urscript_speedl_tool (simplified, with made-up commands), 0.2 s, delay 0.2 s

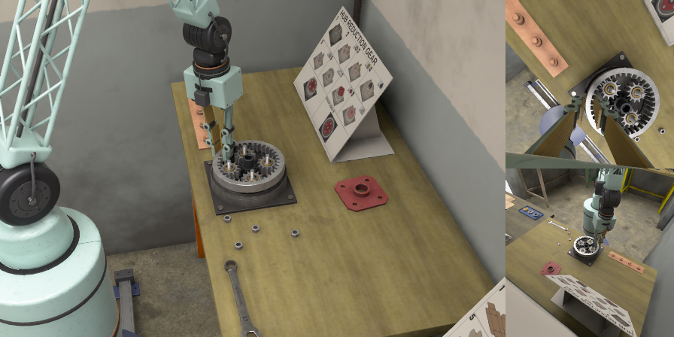R -94 1061 1315, 6 100 -4, 84 -7 -54, 20. Camera 1938, -1 65 76, 100 1 0

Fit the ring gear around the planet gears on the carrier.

speedl(in_tool([-0.001, -0.001, 0.023, 0.00, 0.00, 0.00]), a=5)
rq_move(254)
